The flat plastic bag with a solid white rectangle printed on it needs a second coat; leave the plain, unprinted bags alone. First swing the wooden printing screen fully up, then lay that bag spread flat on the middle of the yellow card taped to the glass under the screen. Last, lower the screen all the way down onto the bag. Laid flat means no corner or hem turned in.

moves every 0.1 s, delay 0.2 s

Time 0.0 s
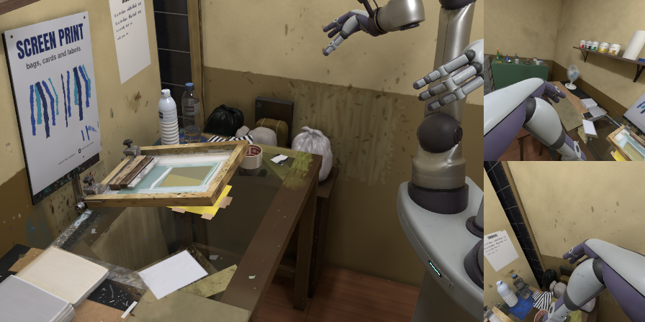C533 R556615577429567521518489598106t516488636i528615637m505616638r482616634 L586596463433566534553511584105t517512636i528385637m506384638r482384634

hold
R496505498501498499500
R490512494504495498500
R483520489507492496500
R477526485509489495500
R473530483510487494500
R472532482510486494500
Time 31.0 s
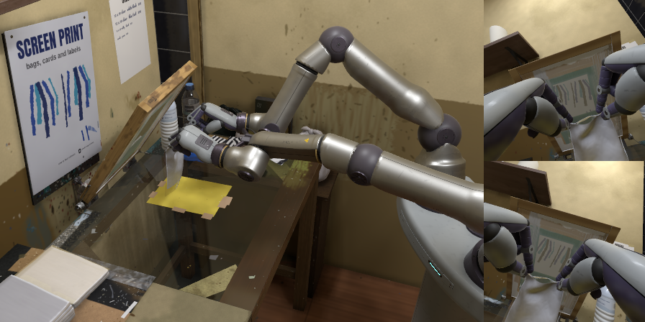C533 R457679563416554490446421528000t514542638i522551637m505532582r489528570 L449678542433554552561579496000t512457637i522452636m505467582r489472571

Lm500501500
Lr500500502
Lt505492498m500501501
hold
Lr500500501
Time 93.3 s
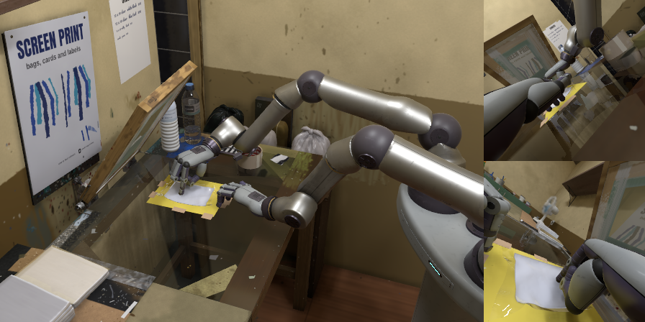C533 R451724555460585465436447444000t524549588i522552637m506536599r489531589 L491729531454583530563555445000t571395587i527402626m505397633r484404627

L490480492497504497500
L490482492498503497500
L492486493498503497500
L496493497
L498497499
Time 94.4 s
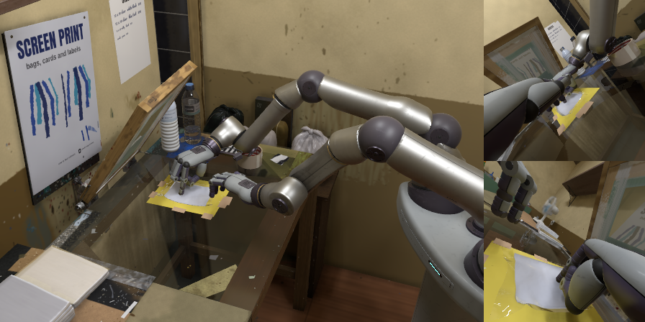C533 R451724555460585465436447444000t524549588i522552637m506536599r489531589 L487718527460587529562549439000t571395587i527402626m505397633r484404627

L494516517502497502500
L494515517502497502500
L495515515
L496514511501498502500
L497512507
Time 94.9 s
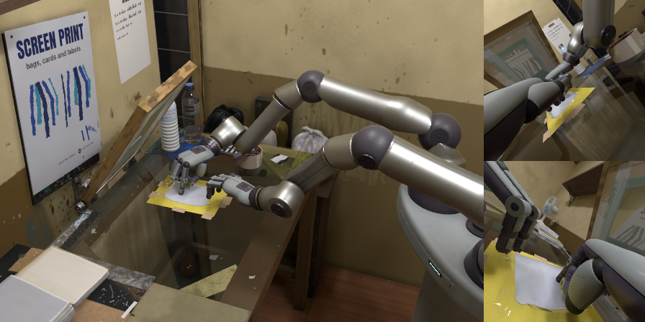C533 R451724555460585465436447444000t524549588i522552637m506536599r489531589 L484725536456585530564553444000t571395587i527402626m506397633r484404627

L499509503
L500507501
L500505500
hold
hold
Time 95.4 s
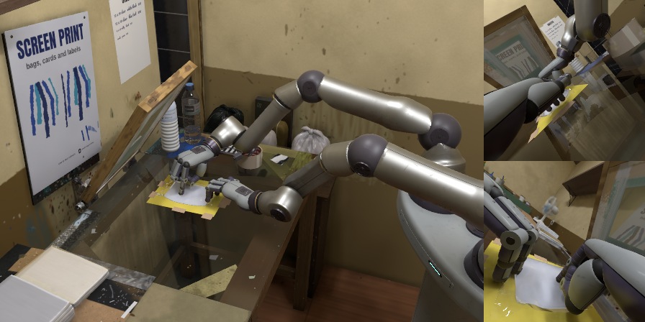C533 R451724555460585465436447444000t524549588i522552637m506536599r489531589 L483731539454584530564554446000t571395587i527402626m506397633r484404627

hold
hold
L502500500m500501500
L503500499
L503501499
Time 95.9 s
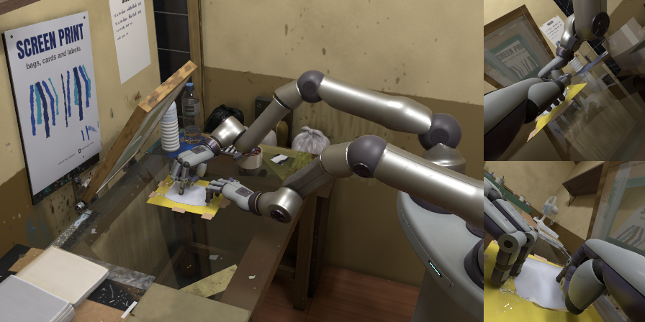C533 R451724555460585465436447444000t524549588i522552637m506536599r489531589 L483731539454584530564555446000t571395587i527402626m505397633r484404627

L504501498
L505500498
L504500499
L504500499
L504500499
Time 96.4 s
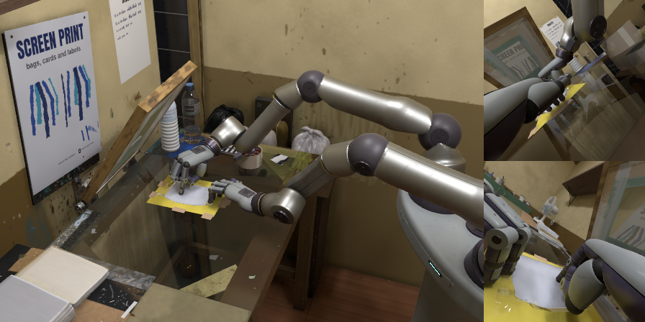C533 R451724555460585465436447444000t524549588i522552637m505536599r489531589 L485731538454584530564555446000t571395587i527402626m505397633r484404627

L504500499
L504499499
L504497498
L503494498
L501491498
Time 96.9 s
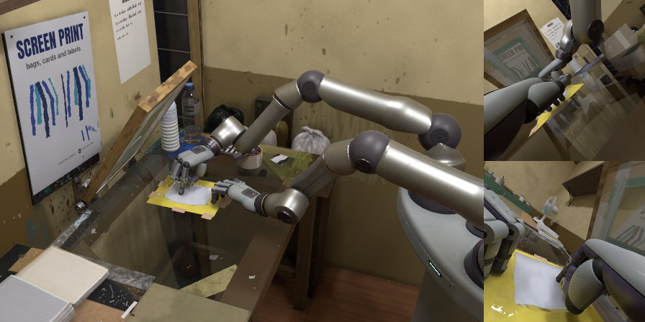C533 R451724555460585465436447444000t524549588i522552637m505536599r489531589 L487731538454584530564555446000t571395587i527402626m506397633r484404627

L501489496500501499500
L500487491499502498500
L499484486498503498500
L498482483498503498500
L498482482498503498500
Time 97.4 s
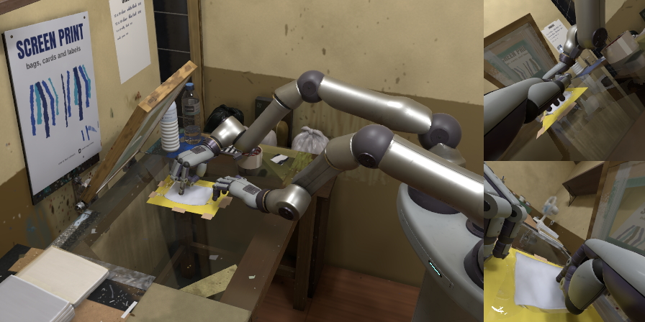C533 R451724555460585465436447444000t524549588i522552637m505536599r489531589 L488726535455584530564554444000t571395587i527402626m506398633r484404627

L498484485498503497500
Ri500499499 L498487488498503498500
L499493493
hold
R500502500i500496498
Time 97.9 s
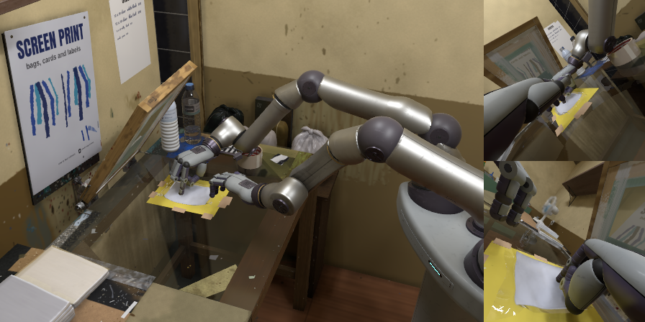C533 R451724555460585465436447444000t524549588i522552637m506536599r489531589 L487718527460587529562549439000t571395587i527402626m506398633r484404627

Ri500495498
R500501500
R501498501i500495499
R502494501i500495499
R503489502i500498500
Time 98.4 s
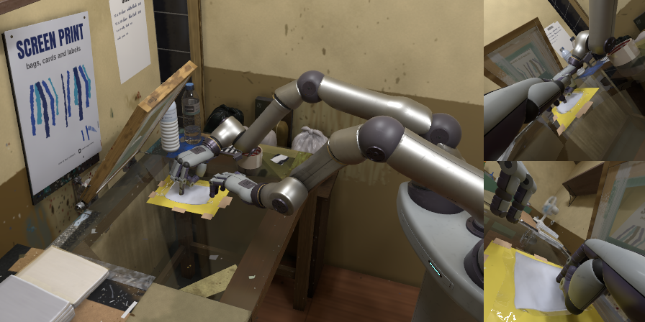C533 R451724554461585465436447444000t524549588i522550636m506536599r489531589 L487717526460587529562549438000t571395587i527402626m505398633r484404627

R506486502501502500500i500503501
R516488503501506500500i500503501
R525491504500510499500i500503501
R532493505501513499500
R536495505502514498500
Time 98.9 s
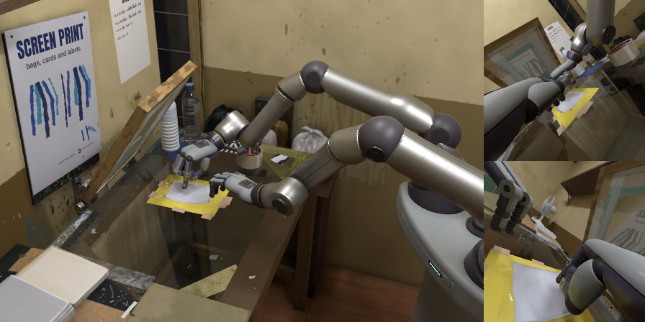C533 R455719556459585467434447446000t524549588i522550636m506536598r489531589 L487717526460587529562549438000t571395587i527402626m505398633r484404627

R536498504501514498500
R533501504501513498500
R526506502501510498500 L499503502
R518511501501507499500 L497507505501499501500
R511513500501505499500 L496511508502499501500
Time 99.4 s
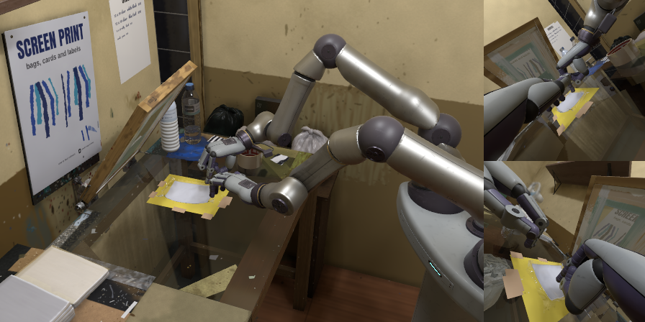C533 R472717558454586477423449463000t524549588i522552637m506536598r489531589 L487717526460587529562549438000t571395587i527402626m506398633r484404627

R507512500501504499500 L496513509502499502500
R504510500 L495513510502499503500
R501507500 L495513510
R500505500 L496512508501500502500
R500504500 L497509506
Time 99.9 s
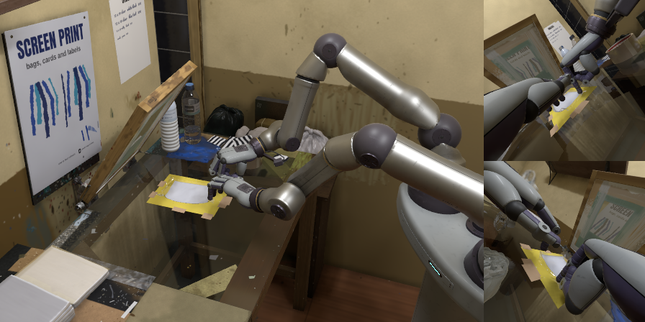C533 R480723558453587484418450471000t524549588i522552637m505536598r489531589 L485722530457585531562552441000t571395587i527402626m506398633r484404627

L498505503501499501500
R500501500
hold
hold
L500503500
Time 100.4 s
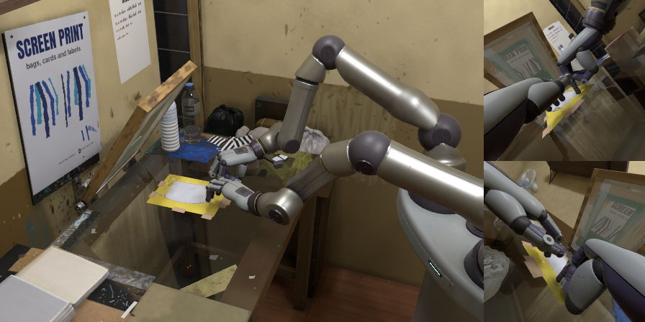C533 R480724558453587484418450471000t524549588i522552637m506536598r489531589 L484726533455584532561554442000t571395587i527402626m506398633r484404627

L499506499
L498508499
L498508499
L498507497
Ri500499500 L498504494
L498502493
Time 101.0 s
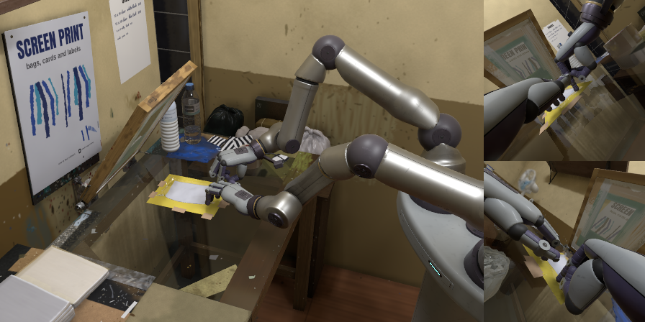C533 R480724558453587484418450471000t524549588i522552637m506536598r489531589 L483729533456584532561554442000t571395587i527402626m506398633r484404627

L498502493
L499502494
L499501496
L499501497
L500502497
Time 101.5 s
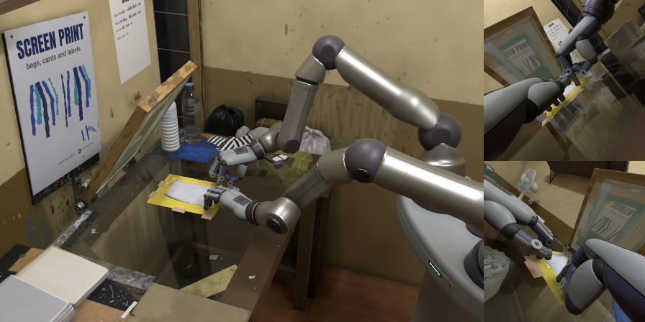C533 R480724558453587484418450471000t524549588i522552637m506536598r489531589 L482731530455584532561554442000t571395587i527402626m505398633r484404627

hold
hold
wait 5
R500501501
R501501502 L499501499
R501501503 L499501497
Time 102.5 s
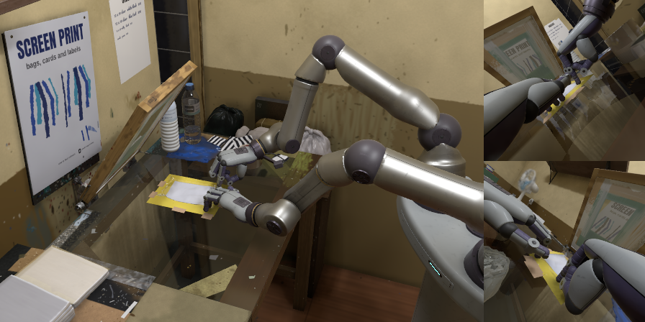C533 R480724558453587484418450471000t524549588i522552637m506536598r489531589 L482731528455584532561555442000t571395587i527402626m506397633r484404627

R501501503i500498499 L500500497
R501501503 L500500497
R502501503 L499500497
R502501504i500497499 L499500497
R502501504 L500500498m500501499
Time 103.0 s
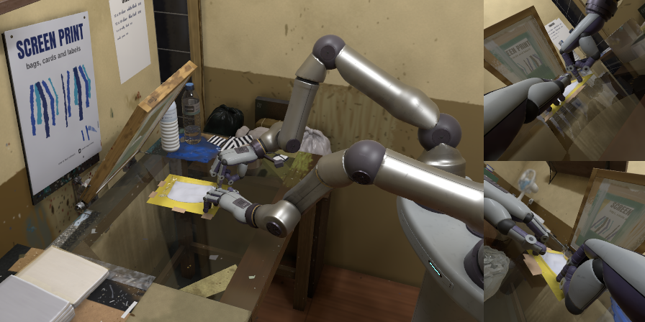C533 R480724560453587484418450471000t524549588i523553637m505536598r489531589 L482732527455584532561554442000t571395587i527402626m505397633r484404627

R501502503 L500500498
R501502502i500497499
Lm500501500
L499500500
hold
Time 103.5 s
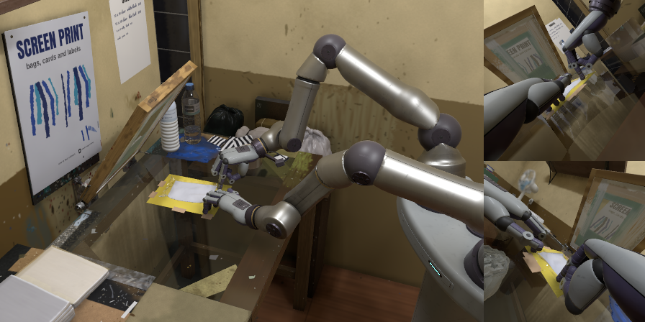C533 R481724561453587484418450471000t524549588i522553637m505536598r489531589 L482732526456584532561554442000t571395587i527402626m505397632r484404627

Lm500500501
hold
R500502501
L500500500
L500498499
L500496497
L500494496
L499491497500501500500
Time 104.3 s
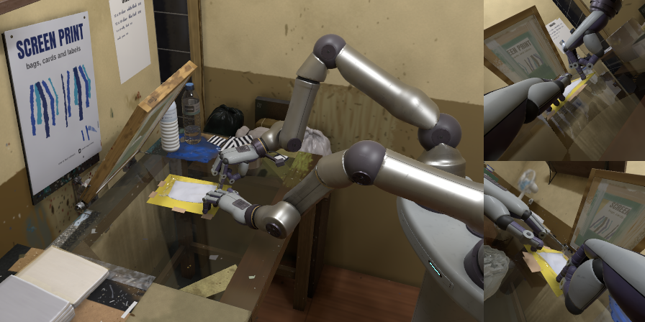C533 R481724561453587484418450471000t524549588i522552637m506536598r489531589 L482731525455584532561554442000t571395587i527402626m506398633r484404627

Ri500497499 L497488498499502499500
L494485499498502498500
L493482499498502497500
L493482500498503497500
L493484500498502498500
